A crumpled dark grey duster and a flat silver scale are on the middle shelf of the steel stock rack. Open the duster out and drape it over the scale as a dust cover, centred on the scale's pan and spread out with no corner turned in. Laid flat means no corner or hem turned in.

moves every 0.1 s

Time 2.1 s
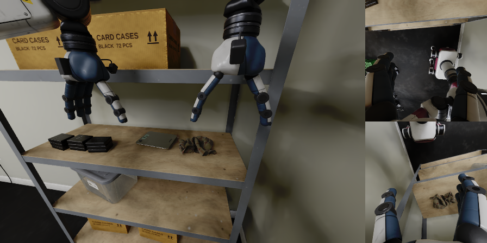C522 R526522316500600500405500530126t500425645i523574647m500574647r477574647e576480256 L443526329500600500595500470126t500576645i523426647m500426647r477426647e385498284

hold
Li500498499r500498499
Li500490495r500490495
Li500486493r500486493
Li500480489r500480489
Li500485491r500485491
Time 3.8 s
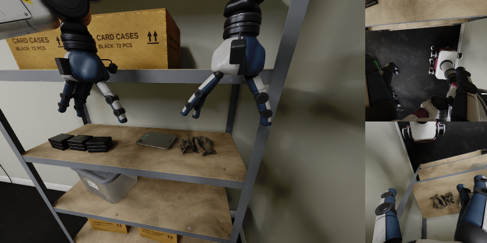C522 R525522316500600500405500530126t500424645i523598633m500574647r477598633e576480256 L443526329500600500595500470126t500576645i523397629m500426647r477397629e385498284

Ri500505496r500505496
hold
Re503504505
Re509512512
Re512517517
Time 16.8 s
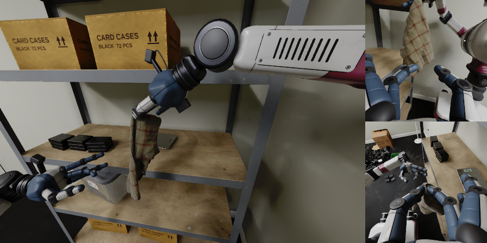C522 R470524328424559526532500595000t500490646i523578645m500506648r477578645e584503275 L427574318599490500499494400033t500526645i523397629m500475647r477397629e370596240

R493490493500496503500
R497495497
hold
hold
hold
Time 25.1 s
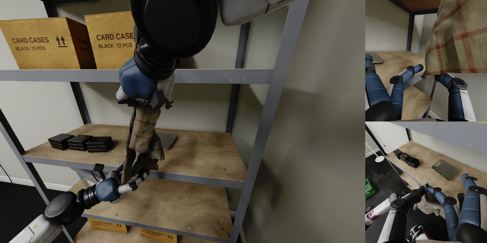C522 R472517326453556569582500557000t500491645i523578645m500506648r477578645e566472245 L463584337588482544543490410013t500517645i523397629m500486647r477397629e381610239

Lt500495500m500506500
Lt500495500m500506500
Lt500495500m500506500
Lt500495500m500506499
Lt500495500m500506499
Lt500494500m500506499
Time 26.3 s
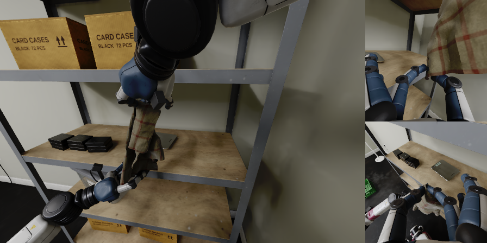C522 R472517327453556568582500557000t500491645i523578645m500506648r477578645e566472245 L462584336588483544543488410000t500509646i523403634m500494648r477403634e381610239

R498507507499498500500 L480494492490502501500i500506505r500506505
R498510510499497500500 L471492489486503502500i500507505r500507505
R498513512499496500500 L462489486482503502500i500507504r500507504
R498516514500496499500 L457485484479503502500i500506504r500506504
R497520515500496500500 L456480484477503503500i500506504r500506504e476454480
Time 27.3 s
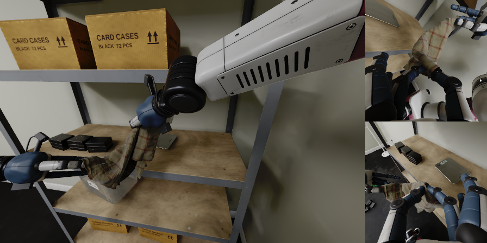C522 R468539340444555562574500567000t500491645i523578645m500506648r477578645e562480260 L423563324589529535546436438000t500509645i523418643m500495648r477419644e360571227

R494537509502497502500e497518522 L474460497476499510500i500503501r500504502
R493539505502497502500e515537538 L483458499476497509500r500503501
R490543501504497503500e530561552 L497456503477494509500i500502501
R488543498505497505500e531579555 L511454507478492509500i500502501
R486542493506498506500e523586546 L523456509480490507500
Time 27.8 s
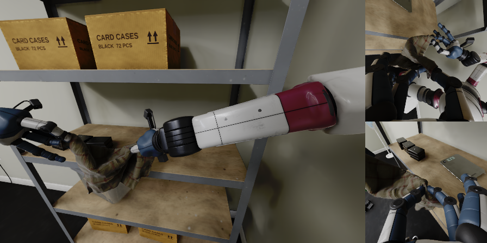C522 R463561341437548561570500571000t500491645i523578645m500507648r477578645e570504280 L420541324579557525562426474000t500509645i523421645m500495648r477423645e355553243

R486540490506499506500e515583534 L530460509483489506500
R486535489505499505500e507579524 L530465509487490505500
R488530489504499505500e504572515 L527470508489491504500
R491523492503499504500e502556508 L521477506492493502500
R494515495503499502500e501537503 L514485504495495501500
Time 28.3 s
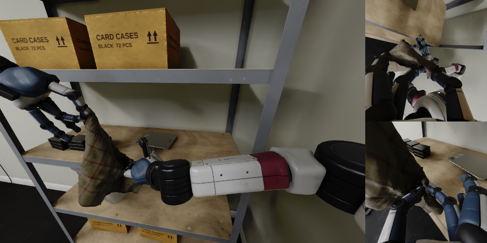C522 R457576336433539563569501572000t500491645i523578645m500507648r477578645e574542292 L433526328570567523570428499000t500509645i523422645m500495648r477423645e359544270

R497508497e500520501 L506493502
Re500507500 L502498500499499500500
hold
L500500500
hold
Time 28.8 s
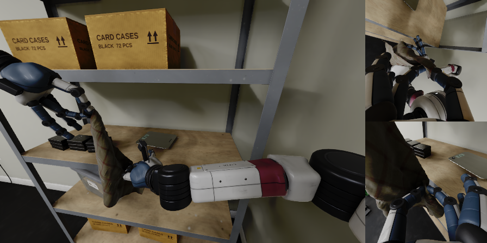C522 R456578336433538564569500573000t500491645i523578645m500507648r477578645e574547292 L434524329569568524570428502000t500509645i523422645m500495648r477423645e361543273

hold
hold
hold
hold
hold
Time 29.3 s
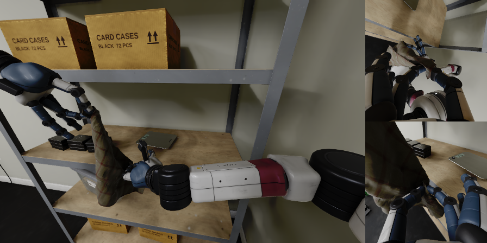C522 R456578336433538564569500573000t500491645i523578645m500507648r477578645e574547292 L434524329569568523570428502000t500508645i523422645m500495648r477423645e361543273

hold
hold
hold
hold
hold
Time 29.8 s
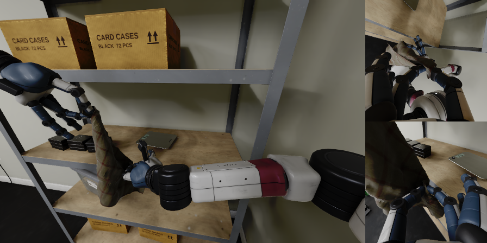C522 R456578336433538564569500573000t500491645i523578645m500507648r477578645e574547292 L434524329569568523570428502000t500508645i523422645m500495648r477423645e361543273

hold
hold
hold
hold
hold
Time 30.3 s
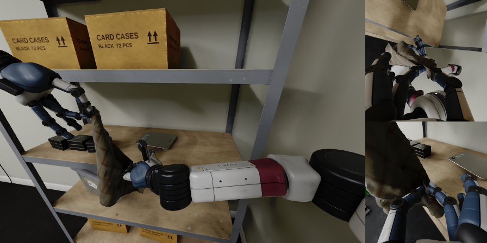C522 R456578336433538564569500573000t500491645i523578645m500507648r477578645e574547292 L434524329569568523570428502000t500508645i523422645m500495648r477423645e361543273

R502500499t500528483i500501500m500456467r500501500
R503499497t500514491i500509495m500474482r500509495e505507499
R504498496t500494498i500517490m500502495r500517490e506510499
R505499494t500484500i500518488m500517498r500518488e507513498
R507506491501498502500t500482501i500513491m500519499r500513491e512524496
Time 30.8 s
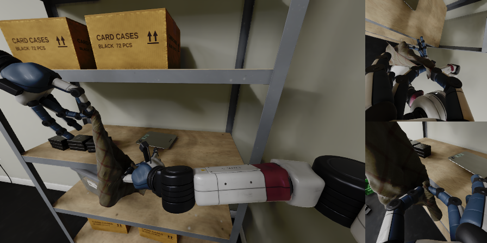C522 R458578334432537564568500573013t500483644i523595635m500514645r477595635e576551292 L434524329569568523570428502000t500508645i523422645m500495648r477423645e361543273

R508514488502497503500i500509494r500509494e515537493
R506515489503497504500t500494501i500505496m500506501r500505496e512545491
R503512490503498504500t500498500i500504497r500504497e507552488
R499510488504498505500e498578477
R501510490504498505500e487602460
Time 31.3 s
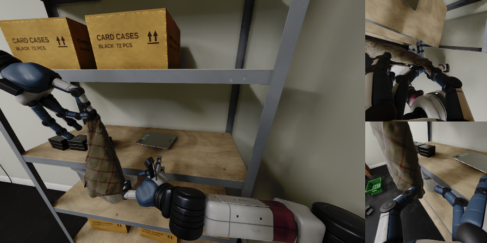C522 R460584327427529562565500576033t500474645i523603629m500524647r477603629e581578285 L434524329569568523570428502000t500508645i523422645m500495648r477423645e361543273

R503511491504499504500e473606444
R504512491504500504500e460596432
R502510489505500506500e445584419
R504512490505501507500e439567413
R505512490506502507500e459541430
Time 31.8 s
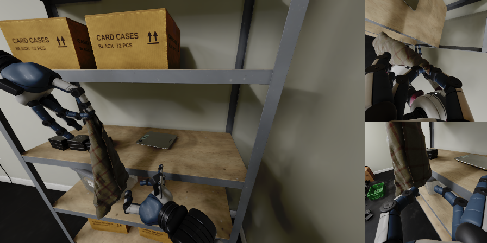C522 R462590322424517563564501577033t500474645i523603629m500524647r477603629e559624249 L434524329569568523570428502000t500508645i523422645m500495648r477423645e361543273

R503512489506502507500e484522453
R501510488506501507500e496514464
R501511486507501509500e499512462
R501513482509501511500e501511457
R501513482509501510500e503509462
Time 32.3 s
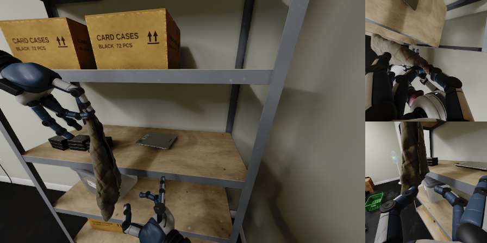C522 R463596314425497565566500576033t500474645i523603629m500524647r477603629e555633226 L434524329569568523570428502000t500508645i523422645m500495648r477423645e361543273

R502510487506501507500e503505474
R501505493503501504500e502502486
R500502497e501500495
Re501500500
hold
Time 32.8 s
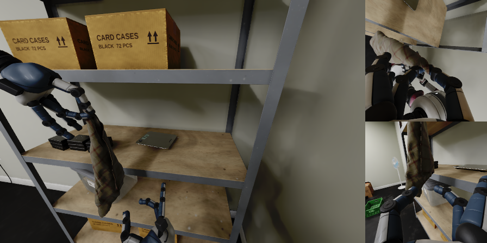C522 R463597312426490566566500575033t500474645i523603629m500524647r477603629e556634219 L434524329569568523570428502000t500508645i523422645m500495648r477423645e361543273

hold
hold
hold
hold
hold
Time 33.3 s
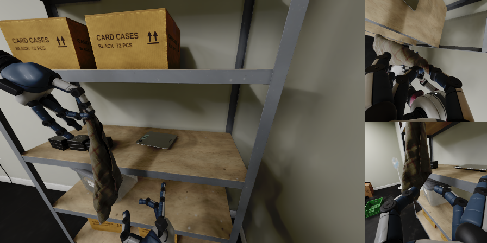C522 R463597312426490566566500575033t500474645i523603629m500524647r477603629e556634219 L434524329569568523570428502000t500508645i523422645m500495648r477423645e361543273

hold
hold
hold
hold
hold
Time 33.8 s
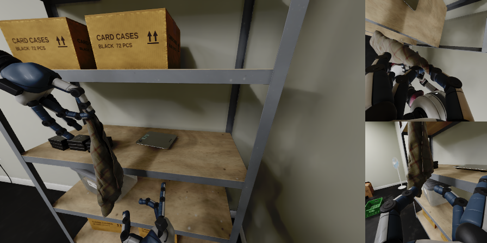C522 R463597312426490566566500575033t500474645i523603629m500524647r477603629e556634219 L434524329569568523570428502000t500508645i523422645m500495648r477423645e361543273

hold
hold
hold
hold
hold
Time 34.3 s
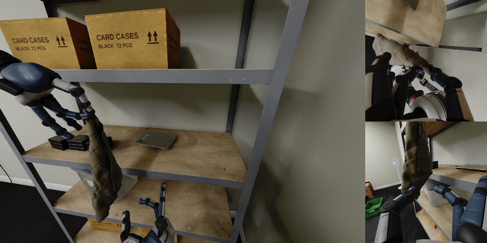C522 R463597312426490566566500575033t500474645i523603629m500524647r477603629e556634219 L434524329569568523570428502000t500508645i523422645m500495648r477423645e361543273

hold
hold
hold
hold
hold
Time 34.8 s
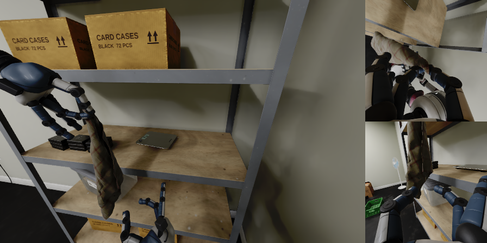C522 R463597312426490566566500575033t500474645i523603629m500524647r477603629e556634219 L434524329569568523570428502000t500508645i523422645m500495648r477423645e361543273

hold
hold
hold
hold
hold
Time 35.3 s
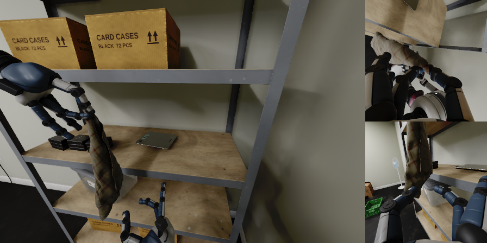C522 R463597312426490566566500575033t500474645i523603629m500524647r477603629e556634219 L434524329569568523570428502000t500508645i523422645m500495648r477423645e361543273

hold
hold
hold
hold
hold
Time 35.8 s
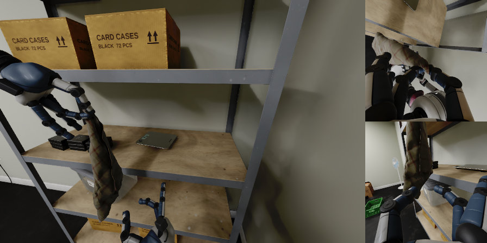C522 R463597312426490566566500575033t500474645i523603629m500524647r477603629e556634219 L434524329569568523570428502000t500508645i523422645m500495648r477423645e361543273

hold
hold
hold
hold
hold
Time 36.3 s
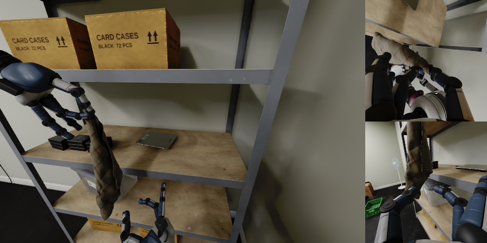C522 R463597312426490566566500575033t500474645i523603629m500524647r477603629e556634219 L434524329569568523570428502000t500508645i523422645m500495648r477423645e361543273

hold
hold
L500500500498499499500
L500500500495497499500
L500500501492495498500
L500500501488493496500
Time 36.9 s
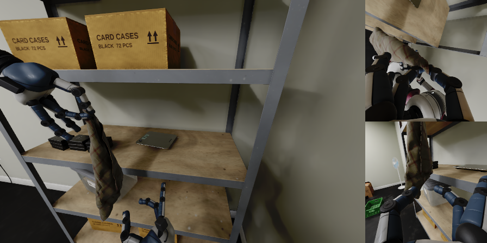C522 R463597312426490566566500575033t500474645i523603629m500524647r477603629e556634219 L434524329570568522568428510000t500508645i523422645m500495648r477423645e361543274

L500500501484490495500
L500500500481488495500
L500500500479487495500
L499500501478487495500
L500500501478487495500
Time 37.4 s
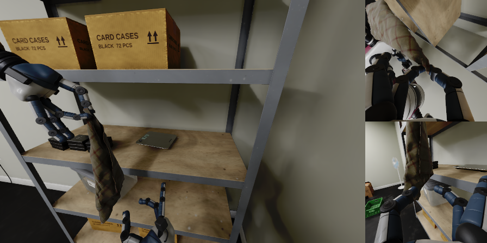C522 R463597312426490566566500575033t500474645i523603629m500524647r477603629e556634219 L434524329572568513555432548000t500508645i523422645m500495648r477423645e362543276

L500500501478486495500
L500500500478487496500
L500500500477487497500
L500500501477487497500
L500500501477487497500
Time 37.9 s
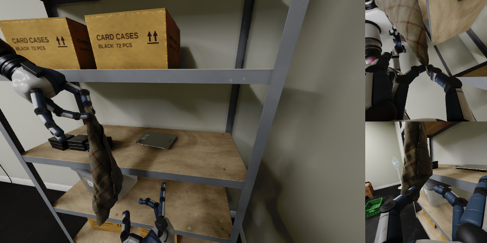C522 R463597312426490566566500575033t500474645i523603629m500524647r477603629e556634219 L434524329575566502532460586000t500508645i523422645m500494648r477423645e363542278

L499500501477487498500
L500500501477487499500
L500500501478488499500
L500500500479489499500
L500500500481490499500
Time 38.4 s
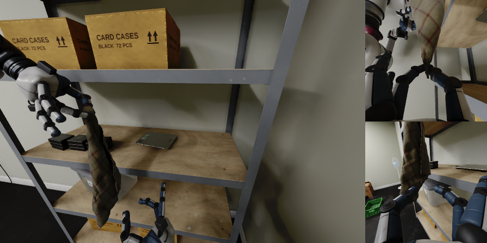C522 R463597312426490566566500575033t500474645i523603629m500524647r477603629e556634219 L434524329578563493510499599000t500508645i523422645m500495648r477423645e364542281

L500500500485492500500t500471482
L500500500489494500500
L500500500493496500500
Lm500545464
L500499500499500500500
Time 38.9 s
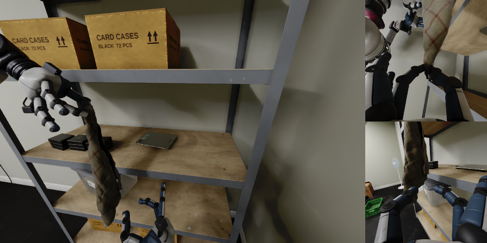C522 R463597312426490566566500575033t500474645i523603629m500524647r477603629e556634219 L434524329578561490502513599000t500508645i523422645m500494648r477423645e364542281

hold
hold
hold
hold
hold
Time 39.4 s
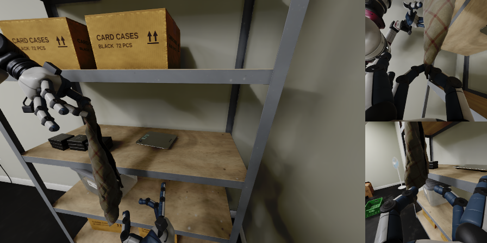C522 R463597312426490566566500575033t500474645i523603629m500524647r477603629e556634219 L434524329578561490502514599000t500508645i523422645m500494648r477423645e364542282

hold
hold
hold
hold
hold
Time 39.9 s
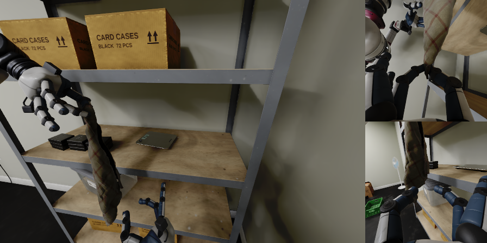C522 R463597312426490566566500575033t500474645i523603629m500524647r477603629e556634219 L434524329578561490503514599000t500508645i523422645m500494648r477423645e364542282

hold
hold
hold
hold
R498499502501497501500e504499508
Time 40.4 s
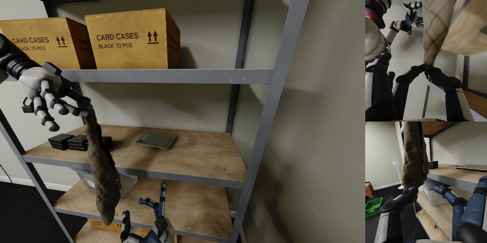C522 R463597312426490566566500575033t500474645i523603629m500524647r477603629e556634219 L434524329578561490503514599000t500508645i523422645m500494648r477423645e364542282

R495497506501494502500e510497519
R491495511502490504500e522491539
R488493514503486505500e535481559
R488493515503485506500e543470571
R488492515504486508500
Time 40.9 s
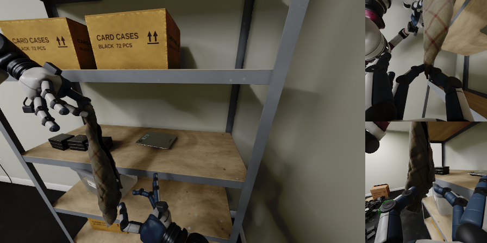C522 R458594317415481550551501586033t500474645i523603629m500524647r477603629e569627242 L434524329578561490502514599000t500508645i523422645m500494648r477423645e364542282

R489494516504487508500e538434587
R488495521505488509500e520423584 L500500500
R486494525506488510500e492430568
R482492522505490508500
R481493518503494504500
